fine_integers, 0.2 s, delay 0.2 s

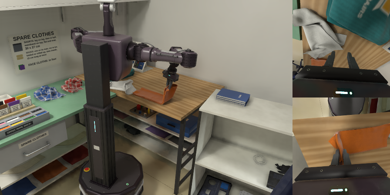R 331 -333 937, 4 15 -99, 27 95 16, 11. L 543 191 971, 9 -30 -95, 99 7 8, 39. Base. Camera -1292 -852 1661, 83 36 -43, 41 -91 2
33097,-33305,93674,4233,30812,2432,1094,54314,19109,97086,19594,20802,-2200,3943,0,0,0

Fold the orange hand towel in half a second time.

34290,-29054,96099,4134,31052,1185,599,54335,19106,97073,19595,20805,-2203,3944,-1,-1,-1
